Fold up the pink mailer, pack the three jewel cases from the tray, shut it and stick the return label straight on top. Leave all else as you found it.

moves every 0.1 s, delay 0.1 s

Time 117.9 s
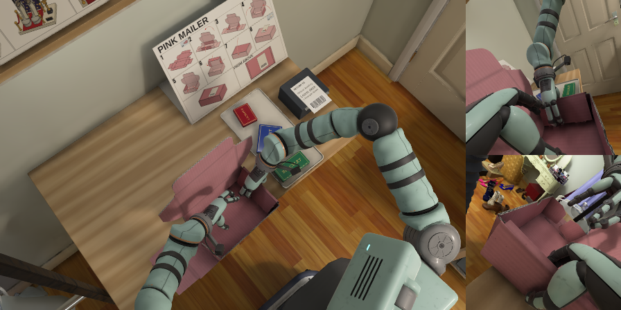C569 R514834352500600500424500435031t512518604i518561605m504562605e584741363 L495811327545588510477523406073t512504604i518418606m503419606e459736242

Rt500507499m500497499 L473500484494481483500
Rt500502500i500498500m500499500 L478501487496481482500
Rt500500501i500499500 L485502491499480482500
Rt500499500 L492503495501480482500
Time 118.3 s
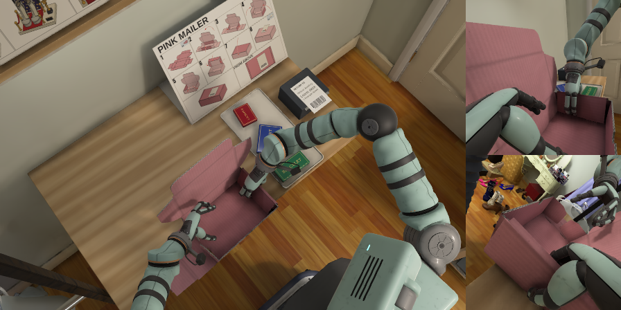C569 R514834352500600500424500435024t513522604i518559605m504560604e583741363 L483811321564574519512515402072t513504604i517419607m503418606e455741230

Rt500499500m500500501 L496503497503480481500
Ri499500500 L497503497503480481500
L497502497503483484500
Rt500499500 L499502498503487488500
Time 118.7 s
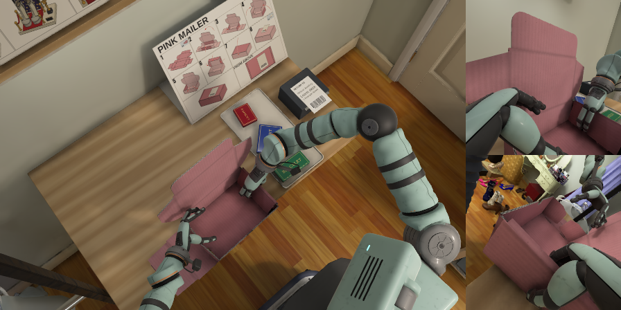C569 R514834352500600500424500435027t512520604i518559605m504560605e583741363 L480812320573553543545509411072t513504604i517419607m503418606e451757217

Ri501500500 L502502498502490490500
L502501498502491490500e508561477
Rm500500499 L500501498502488489500e515568479
L499502498503483485500
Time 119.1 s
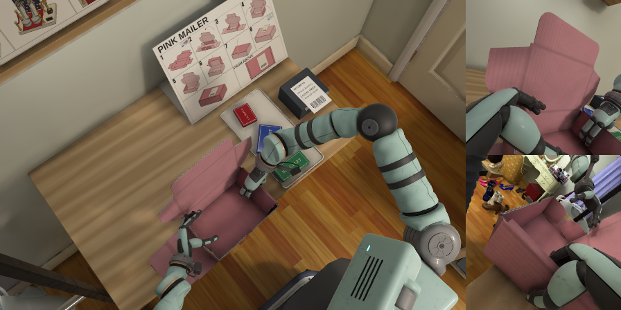C569 R514834352500600500424500435028t512519604i518560605m504560606e583741363 L480813319573540556560502420072t513504604i517419607m503418606e453780205

L497502498504479482500
L497503498504478481500
L498502499503482485500
L500500500502491493500
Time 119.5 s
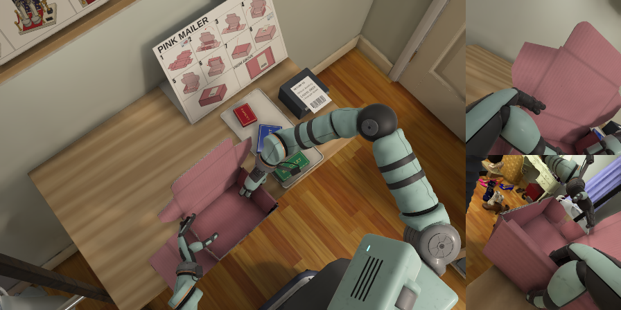C569 R514834352500600500424500435029t512519604i518560605m504561605e583741363 L478814319561520576579487440072t513504604i517419607m503418606e467813198

Rt500501500
hold
hold
hold
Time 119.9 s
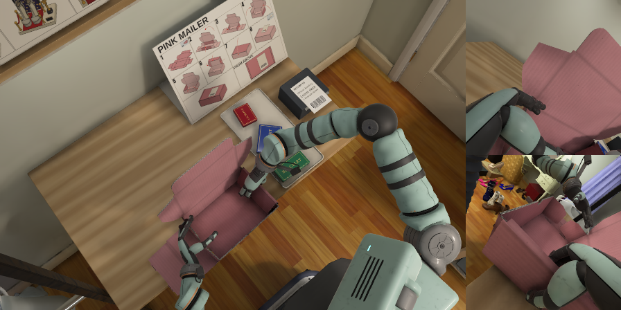C569 R514834352500600500424500435029t512519604i518560605m504561605e583741363 L477815319556515581583483446072t513504604i517419607m503418606e472820198

hold
R502498499 L503497501
hold
hold
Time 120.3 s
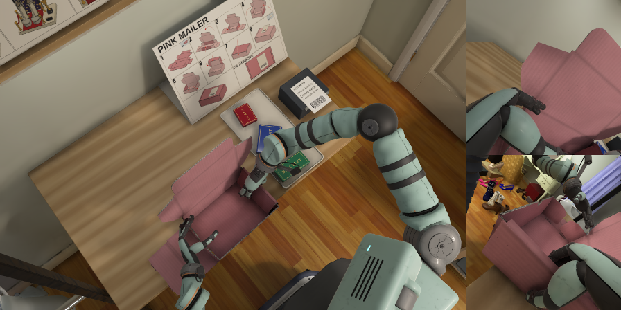C569 R514834352500600500424500435029t512519604i518560605m504561605e583741363 L477814319556515581582483446072t513504604i517419607m503418606e472820199

hold
L502504498501500501500
L502509497502500502500
L501511497503500502500
L502511497503501502500
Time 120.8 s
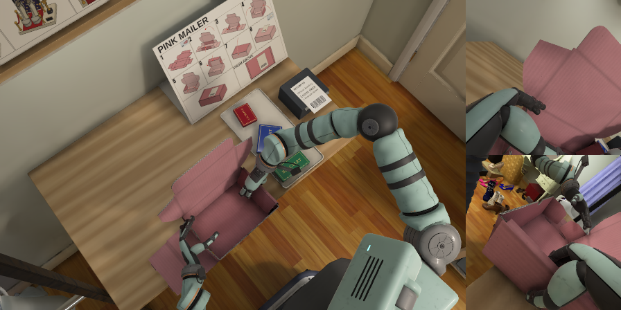C569 R514834352500600500424500435029t512519604i518560605m504561605e584741363 L478817318556515581583485446072t513504604i517419607m503418606e474822198

L505510495503500502500
L508509492503500503500
L507508494504500505500m498500499
L503506497506500506500
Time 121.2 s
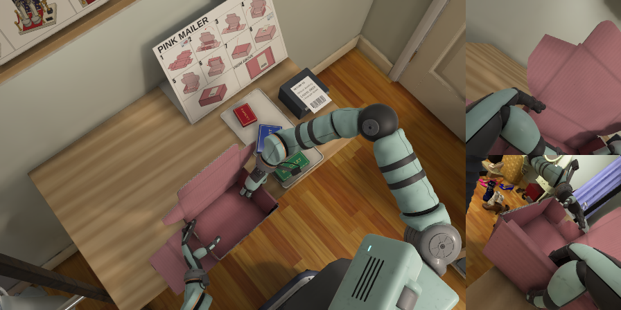C569 R514834352500600500424500435029t512519604i518560605m504561605e583741363 L479821316556513582583492445072t513504604i517419607m507418606e478824195

R501499500 L501505499508500506500m497500499
L501505500508500506500m496500500
L501503501506500505500
L499503503504500503500t499496501i500496499m496502501
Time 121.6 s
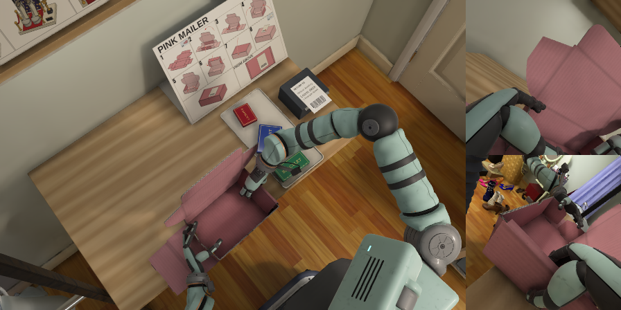C569 R514834352500600500424500435029t512519604i518560605m504561605e583741363 L480822316555509583583507445072t514504604i517419607m506418605e482828194

L499503503502500501500t497491501i500499500m498504501
Lt497486501i500503501m498506501
Lt497487500i500505501
Lt497492500
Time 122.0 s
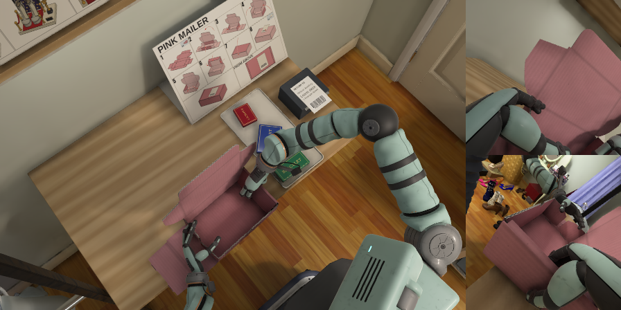C569 R515834352500600500424500435029t512519604i518560605m504561605e583741363 L479823316554508584583512445064t516496606i517419607m506420605e482828195

Lt497499500i500501500m498502500
Rt501503500i499498500m500499500 Lt497506500i500499499m498500500
R502499500499500501500t501513497i499492498m500496499 L500501501t497508500i500497499m497499500
R503499500498501502500t503524492i499484496m500492498 Lt497508499i500497499
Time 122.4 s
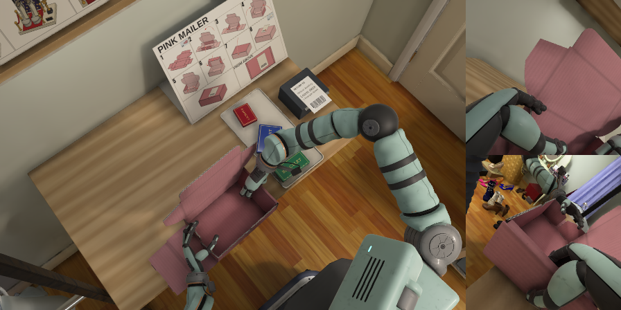C569 R515834352500600500424500435027t512520604i518560605m504560605e583741363 L479823316554508584583512445058t515492606i517422607m506421606e483829195

R504498502497501505500t504531487i499480493m500490497 Lt498506499i500497499m497499500
R503497502495500507500i500486495
R503497501494500507500t502520491i500488495m500493498 L500502500
R503498502494500507500i500485495m500494499 Lt498502500i500498500
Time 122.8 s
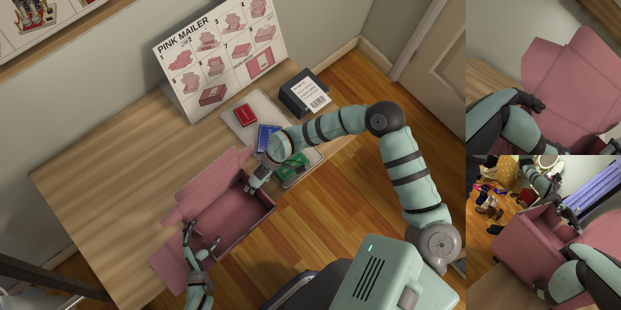C569 R516834353492599494424490436004t513534601i517550603m504552602e589744367 L479823317554508584583512445067t515499605i518419606m506419605e482828195

R503498502495500506500t502519492i499483493m500493498 Lt497502500m497500500
R502498501496500504500t502519491i499481492m500491497
R502498501497500503500t502520491i499480491m500490496 Lt497498500i500502500m497501500
R503498502498500502500 Lt498494500i500505500m498503500
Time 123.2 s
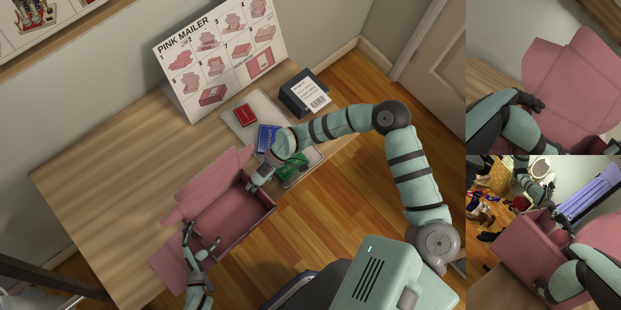C569 R516834353485598487425480436003t512535601i515550604m503552604e595750371 L479823316554508584583512445070t515501605i518417606m506419605e482828195

R503498502498500502500 Lt498491500i500506501m498504500
R503498502498500503500 Lt498494500m497503500
Rt501522489i495483492m501491496 Lt497500500i500499500m497501500
Lt497504500m497499500
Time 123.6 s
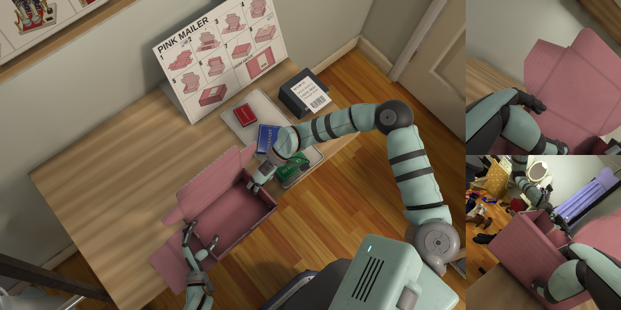C569 R517834353482597485426476437003t514533602i523549604m503550604e597752372 L479823317554508584583512445058t516493606i518423607m506421605e482828195

Lt497505499i500496499
Lt497505499
Lm497499500
R501499500 Lt497504500i500498500
R501502498501500498500i492483491m500491495
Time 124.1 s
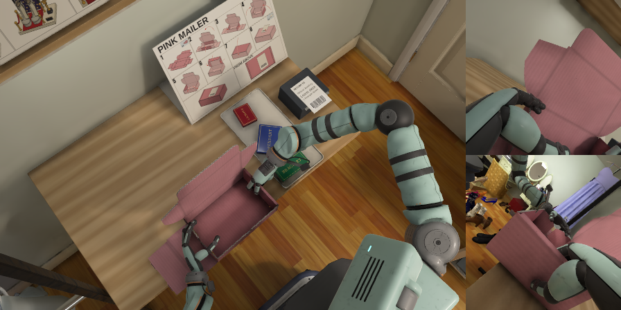C569 R517834353482597485426476437003t515533603i525548604m504550604e598752372 L479823317554508584583512445065t516497605i518419606m506420605e482828195

R501505497503501496500 Lt497503500
R500504496505500493500
R498504497508500490500i501483493 Lt498497500i500503500m498501500
R497505498510500488500 Lt498493500i500505500m498503500
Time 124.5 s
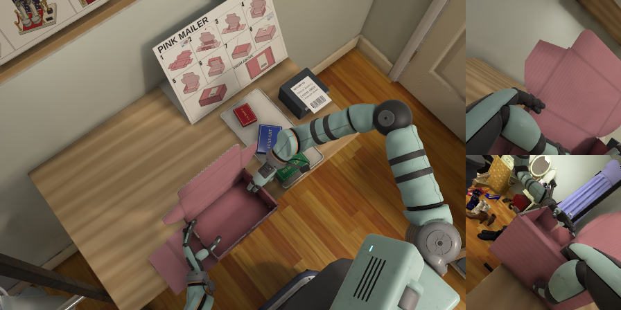C569 R518835353488599490424484437003t511533602i513549603m503550603e594749370 L480823317554508584583512445069t515500606i518418606m506419605e482828195

R497506498511500486500 Lt498492500i500505501
R497507499513500484500 Lt498496500
R498507499513500485500t506525486i503485493m501494498 Lt497501500i500499500m498501500
R500507501508500491500 Lt497504499i500498499
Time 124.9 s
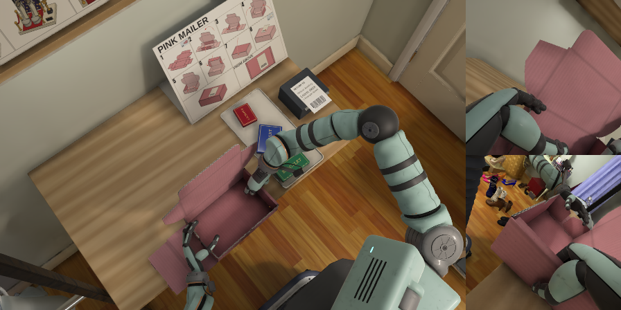C569 R517835352507600506423510436003t511532603i514547603m503548602e580738360 L479823317554508584583512445059t516493606i518423607m506420605e482828195

Lt497505499i500497499m498500500
R503506501 Lt497505499i500497499
R503506500500500499500 Lt497505500i500497500
R503506500 Lm497499501
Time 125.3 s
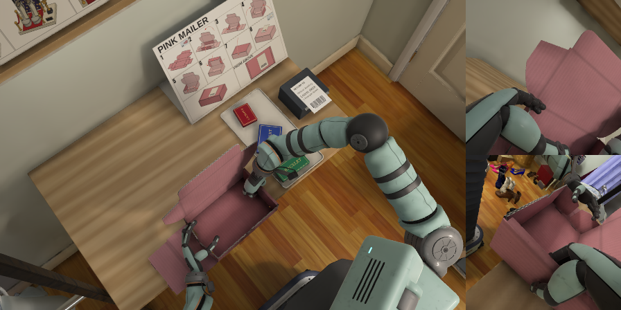C569 R516835353515598513424520438003t514530603i520546603m504547602e574735354 L479823317554508584583512445064t516496605i518420606m506420605e482828195

Lt497504499m497499500
Rt502520492i497491496m500497499
R504505500498500501500t500506498i499497499m500499500 Lt497498500i500502500m497502500
R504504501496500504500t500499500i501500500m500501500 Lt497497500i500503500
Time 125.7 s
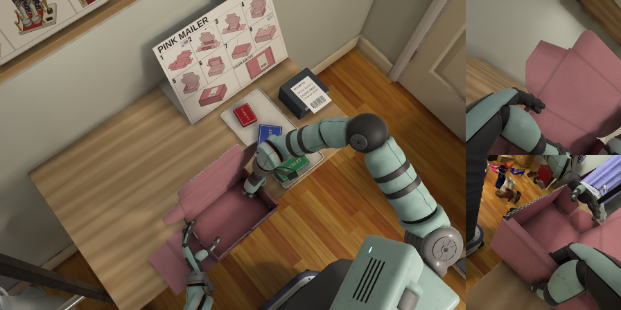C569 R516835353515598513424520438004t514530603i519546603m504547602e574735354 L479823316554508584583512445068t516500605i518418606m506419605e482828195

R504504501495500505500t501499500i501501500m500502500 Lt497499500i500501500m497501500
R503502501495500506500t501498500i501501500m500502500 Lt497501500i500499500
R503500501494500508500t500498500i500502500m500502500 Lt497503500i500498500m497500500
R503500501492500509500t500498500m500502500
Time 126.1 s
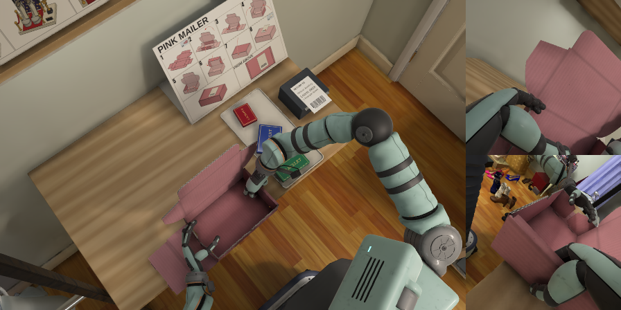C569 R517837352508599506423510437008t514528603i520548603m504549602e580738360 L479823317554508584583512445066t516498605i518420606m506420605e482828195

R503501501492500510500i500501500 Lt497502499
R502502502493500509500 Lt497499500
R501504502495500506500 Lt497497500i500502500m497501500
R501505501 Lt497498500
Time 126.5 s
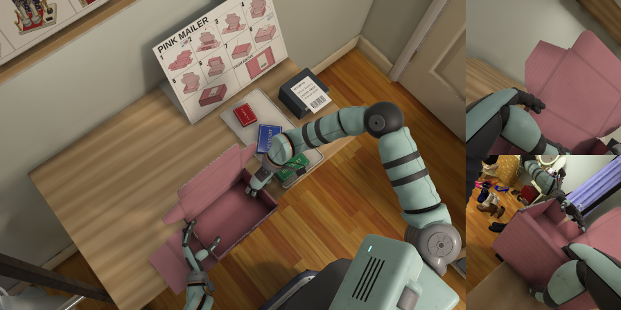C569 R517837352494600495423492436012t513526603i520550604m504552602e589746368 L479822317554508584583512445068t516500605i518418606m506419605e482828195

R501504500i501499499 Lt497500500i500501500
Lt497502500i500499500
Ri500498499 Li500498500m498500501
Lt497502499m498500500
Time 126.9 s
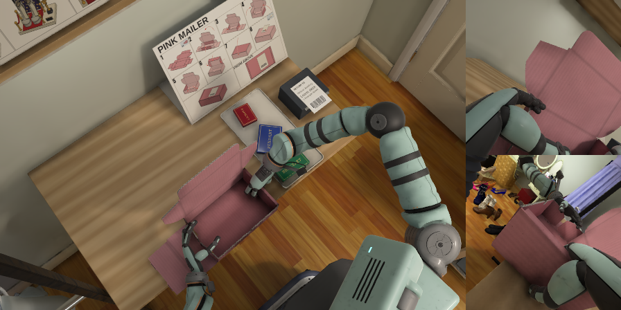C569 R517838353492599494423490437012t514526603i521550603m504552602e590748369 L479822316554508584583512445068t516499606i518419606m506419605e482828195

R501502500t500494500i500505501m500505501 Lt497499499i500501500m498501500
R501499499501500499500t499490501i499511502m500508502 Lt497495500i500504500m497503500
R500495499502500497500t499488501i498513502m500508502 Li500503500
R500492499502500497500t499493501i498511501 Lt497500500i499500500m497501500
R500491499503500497500t500498501i497503501m500503501 Lt497502500i500498500
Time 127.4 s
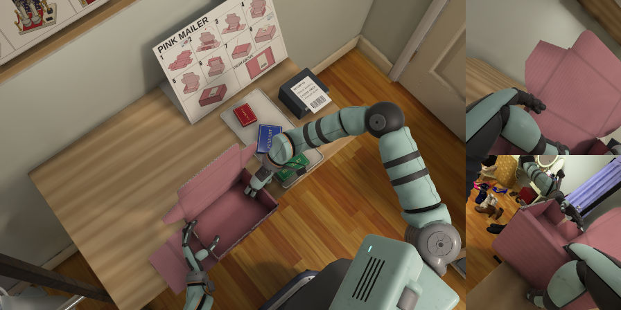C569 R517837352494600495423493437028t513518604i520560605m504559604e589746367 L479823317554508584583512445063t516496605i518422606m506420605e482828195

R500490499503500496500t500501501i498499501m500502501 Lt497504500i500497500
R500491500503500497500t500502500i499497500 Lm497500500
R500495500502500498500m499500500 Lt497503499
Lt498501499
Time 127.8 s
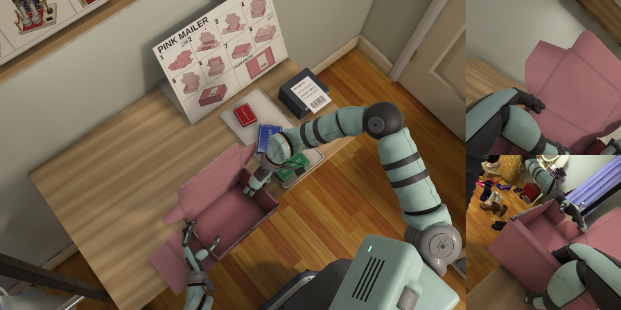C569 R517834352499600500423499436034t513516605i518563606m504563606e586740364 L479823317554508584583512445067t515499606i518419606m506419605e482828195

Rm500499499 Lt498497500i500502500m498501500
Rm500498499 Lt497498500
Lt497500500i500501500
Lt497502500i500499500
R500499499i500498500m500498500 Lt497503500i500498500m497500501
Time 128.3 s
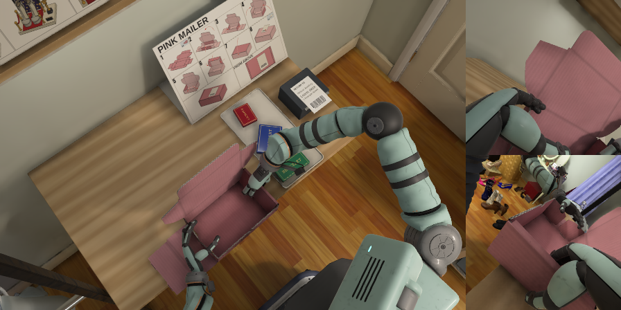C569 R517833352500600500423500436032t513517604i518562605m503563605e586740364 L479823317554508584583512445065t516498605i518420606m506419605e482828195

Lm497500500
R500499500 Lt497502499
Lt497497500i500502500m497502500
Lt498493500i500505500m497503500
Rm501499500 Lt497496500i500503500
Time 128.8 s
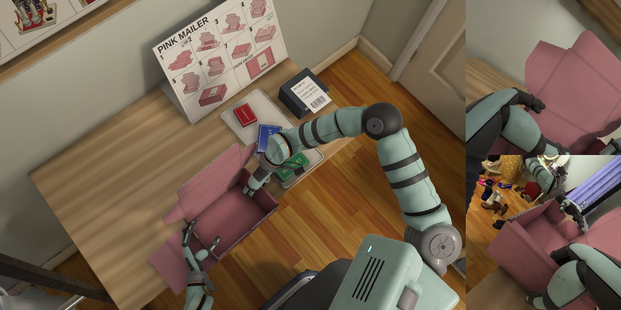C569 R517834352500600500423500436031t513517604i518561605m503562605e585740364 L479823317554508584583512445066t516498605i518420606m506419605e482828195

R501498500504500504500 Lt497500500i500499500m497501500
R500498500510500509500 Lt497503500
R500498500513500513500 Lt497504500i500497500m497500501
R500498501514501514500 Lt497503499
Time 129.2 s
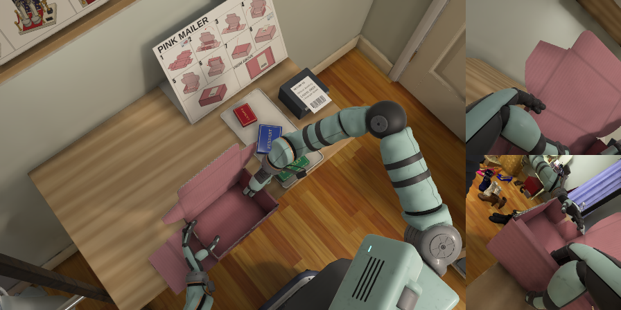C569 R516833352491599510423499436031t513517604i518561605m504561605e588739364 L479823317554508584583512445065t516498606i518420606m506419605e482828195

R500498501514501513500m499500500 Lt497503499m497500500
R500498500515500513500i500500499 Lt497498500i500502500m497502500
R500499500515500514500 Lt498497500
R500499501514500514500 Lt497499500i500501500
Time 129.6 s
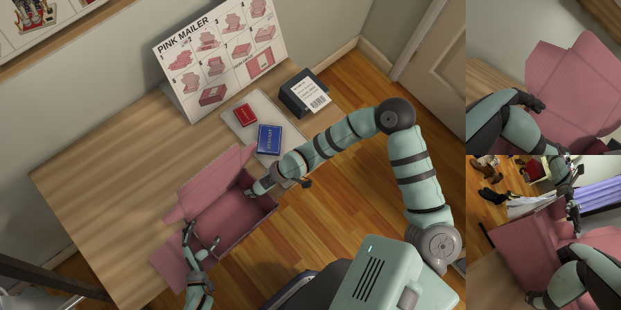C569 R515833353471590532423498436031t513517604i518562605m503561605e593739367 L479822317554508583583512445066t515498605i518420606m506419605e482828195

R500498501510500510500i500500501 Lt497501500i500499500m497501500
Ri500499501 Lt497503500i500498500m498500500
R500500500501500501500
Lt497502499
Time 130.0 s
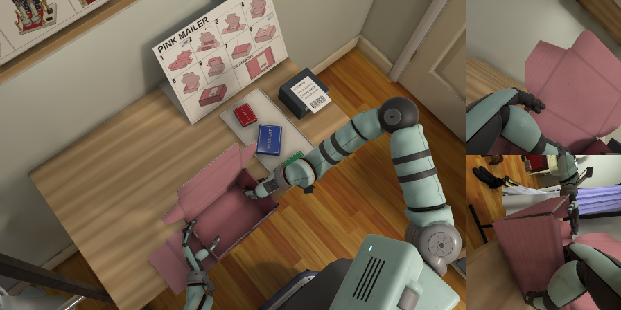C569 R515832354461582542423496436032t513517604i518563606m503561605e597743369 L479823317554508584583512445067t515499606i518419606m506419605e482828195

Lt498497500i500502500m497502500
R501499500 Lt498495500i500504500m497503500
Ri500498500m500499500 Lt497497500i500502500m497502500
R501500501t500504500m500495500 Lt497500500i500499500m497501500
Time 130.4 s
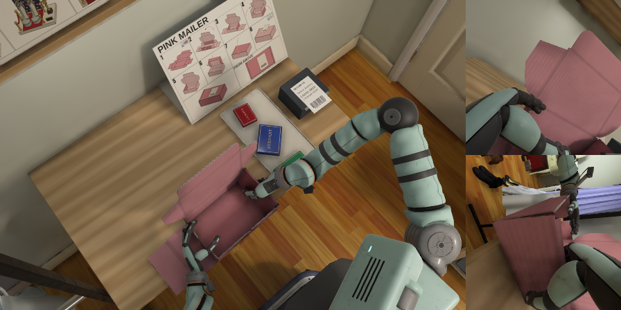C569 R515832354461582542423496436031t513517604i518562606m503561605e597744369 L479823317554508584583512445063t516496606i518422606m506420605e482828195

R502503502500501501500i500499500 Lt497503500
R502503501498501503500m500495500 Lt497504499i500498499m497500500
R502501501496500505500t500504501m500501500 Li500498499
R502500502495500505500 Lt497502499
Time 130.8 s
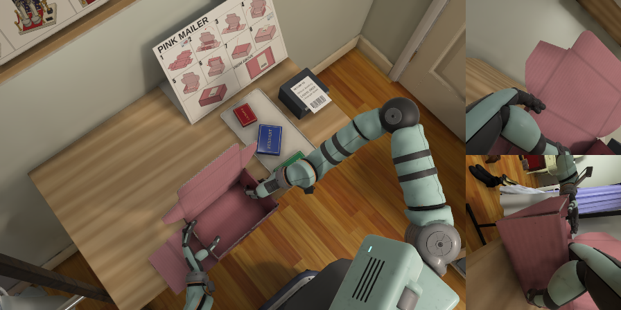C569 R515833354459582541423492437025t513521604i518561606m503557606e599746370 L479823317554508584583512445066t516498605i518420606m506419605e482828195

R503499502495500506500t500504500 Lt497503499
R502499501496500506500t500506500 Li500499500m497500500
R502498501496500505500t500506500
R502498501497500504500t500505500 Lt497502500
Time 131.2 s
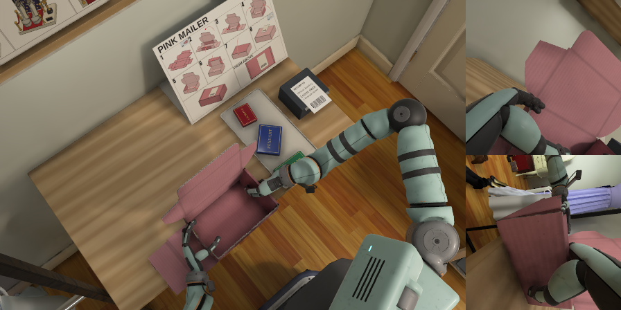C569 R515833355452580535424482438022t513526605i518561606m503560606e606755374 L479822317554508583583512445069t516500605i518418605m506419605e482828195

R501498501497500504500t500506499
Rt500506499
R501499500t500502499i500497499m500498499
R501499500t501513495i499489498m500493498
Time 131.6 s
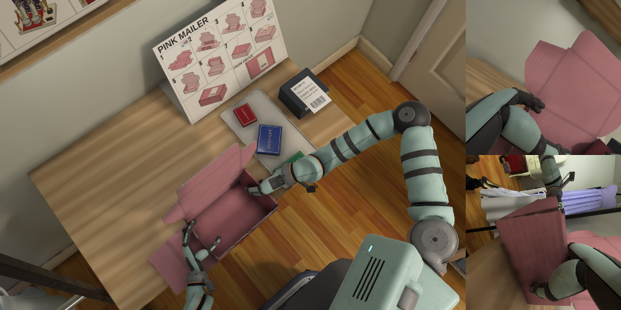C569 R516833355449580532425476439018t513531605i518561606m503561606e611760375 L479822317554508583583512445070t516501605i518418605m506419605e482828195

Rt503524488i499482495m501489496
Rt504530483i499480493m501487495
Ri500487495m500492497
R499498498500499501500m500493498
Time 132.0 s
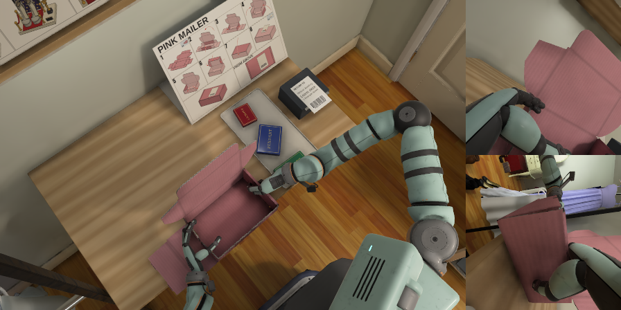C569 R516833356449580532424477439004t512536603i517551604m504554604e611760375 L479822317554508583583512445070t516501605i518418605m506419605e482828195

Ri500488495
R499500498501500500500
R499504497503500497500
R498506497505499494500t505526485m500492497
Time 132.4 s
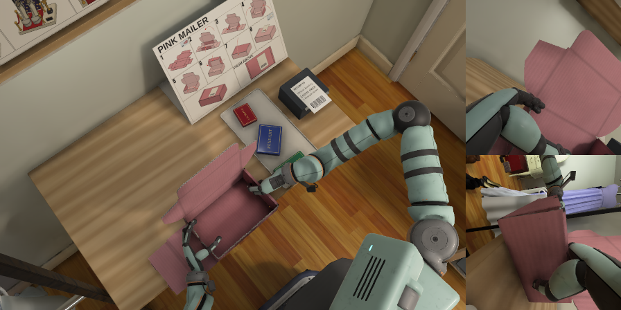C569 R516833356450580533424478439004t512536603i518551604m504554604e611760375 L479822317554508583583512445070t516501605i518418605m506419605e482828195

R498508497507499492500
R498509497507500491500
R497510496508500490500i499486494
R497511497508500491500
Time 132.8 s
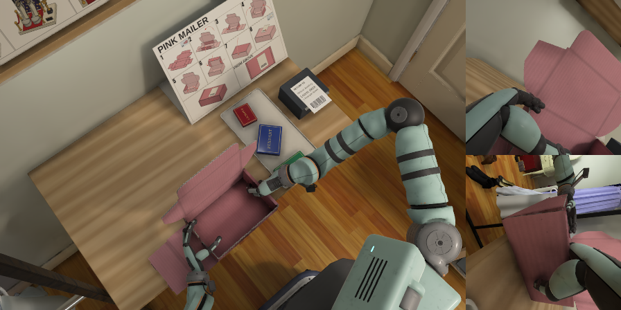C569 R516834355458582540423491437003t511537602i518552604m503554604e603751372 L480822317554508583583512445070t516501605i518418605m506418605e482828195

hold
hold
hold
R498509499500500500500t504517493i500492498m500497499
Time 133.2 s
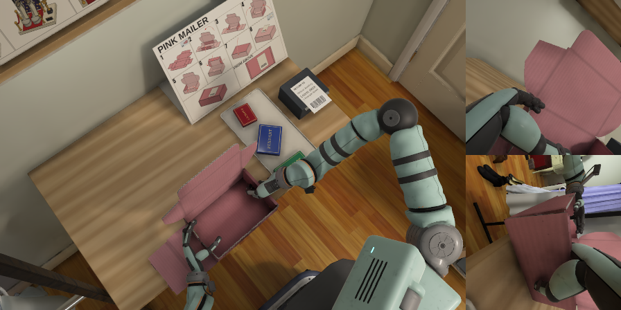C569 R516835355463582544423499437003t510536602i516551603m503553604e596745369 L480822317555508583583512445070t516500605i518418605m506418605e482828195

R498510499499500501500t501503499i500498500m500499500
R498510499499500501500t500499500i500501500m500501500
R498509500499499502500t501499500i500502500m500502500
R499508501500499503500t501500499i500503500m500503500
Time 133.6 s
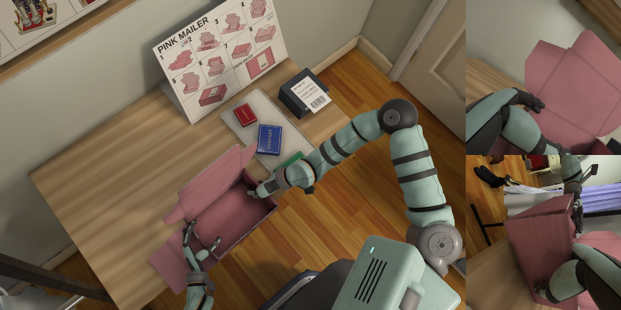C569 R516835355462583541422496437008t508532603i516551603m503553604e597746370 L479822316554508583583512445070t516500605i518418605m506418605e482828195

R500507502501500503500t502501499i500504500m500503500
R500503501501500502500t503493500i500507501m500506501
R499497500t504488500i501507501
R499492500502500501500t504487501i501505501m500503501
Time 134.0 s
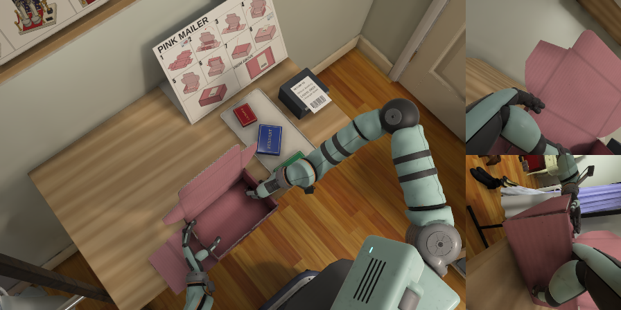C569 R515835354461583540423494437018t510527603i516558604m503558604e599748371 L479823317554508583583512445069t516500605i518418605m506419605e482828195

R499489499503500500500t502493501i501501501
R500491499t501498501i501499501
hold
hold
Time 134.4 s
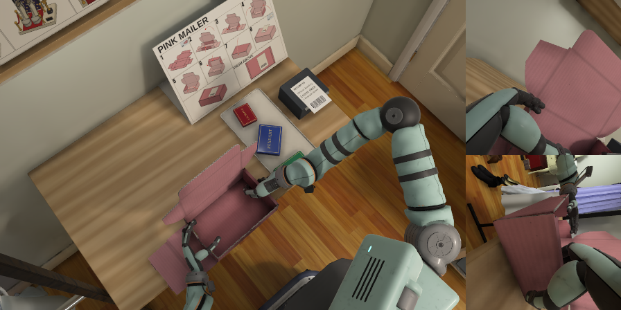C569 R515832355461582542423495437029t513518604i518560605m503560605e598745370 L479823317554508584583512445069t515500605i518418605m506420605e482828195

Rt500501500
hold
hold
R505479494492499493500 L499488494498501504500
R508461488485499487500 L496477486497502509500
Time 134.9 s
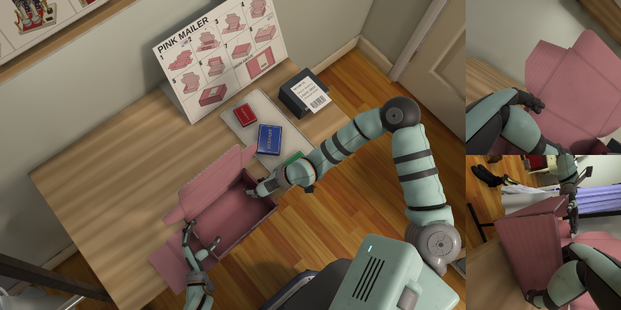C569 R515832355461582542423495437028t513519604i518559605m503560605e598744370 L479823317554508584583512445069t515500605i518418605m506420605e482828195

R501462484483501485500 L493480475495504516500t499502499i500501500m499499500
R494473484483503485500 L492492469493505520500
R494484490490503490500 L495497480496504514500
R498494497 L499499494t500501500
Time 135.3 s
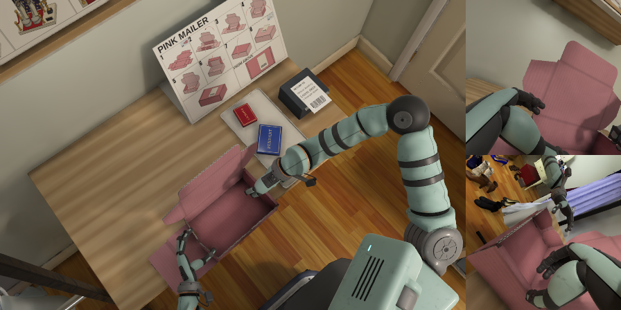C569 R516818348480596521421496439028t513519604i518559605m503560605e595726360 L476817307554527579575525440071t513502604i518418605m503419605e473812185

hold
R502499501499500500500 L503499502499500500500
L502498500
hold
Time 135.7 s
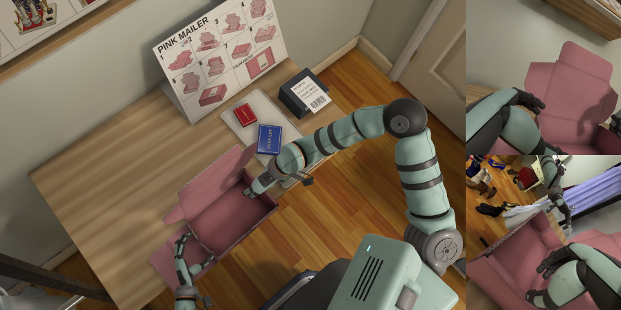C569 R515817347483597518420497440028t513519604i518559605m503560605e593724358 L476817306554531578573528438072t513503604i518419605m503419605e472809184

R501499499
hold
L501500500
L500500500
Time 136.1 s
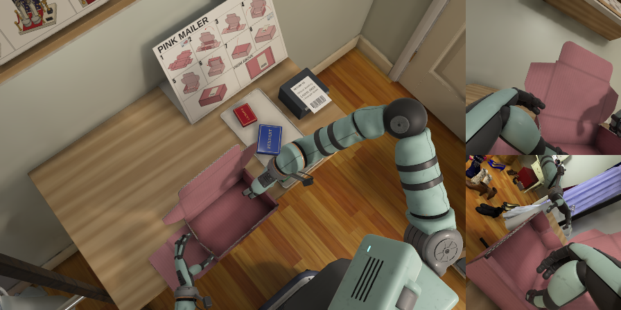C569 R515817347483597518420497440028t513519604i518559605m503560605e593724358 L475817305555531578573528438072t513503604i518419605m503419605e472809184

R502499500
hold
hold
R488501492493504494500 L497498484497502511500t500496500i500503500m500503500
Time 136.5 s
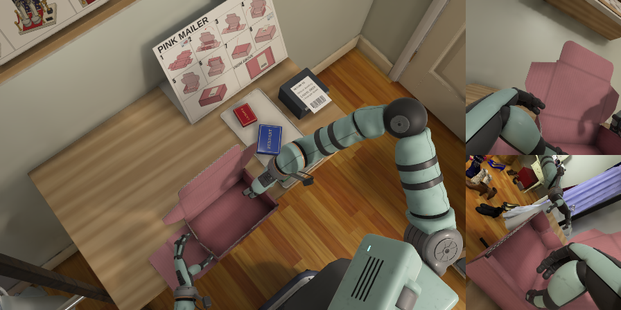C569 R515817347483597518420497440028t513519604i518559605m503560605e593724358 L475817305554531578573528438072t513503604i518419605m503419605e472809184

R476504484486507488500 L492498469493505522500t500491500i500509500m500509500
R477514483487506489500 L489498463491506525500t500487500i500512500m500513500
R484526488492504493500 L490498463491506525500t500488500i500512500m500512500
R493535495496502497500 L493498465491506525500t500488500i500512500m500512500
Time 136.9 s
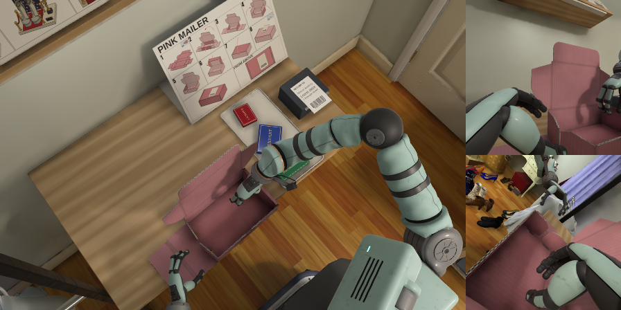C569 R507822341499600502416500446028t513519604i518559605m503560605e580726353 L470818292546554570558541430052t513493604i518429605m503429605e470791175

R500539499 L494499467492506526500t500496500i500503500m500501500
R502532500 L494504469494507526500t501486498i500509499m500504499
R501521500 L492512470498506525500t500499500i500503500m500503500
R501511499 L489525472505506524500t500495500i500505500m500503500
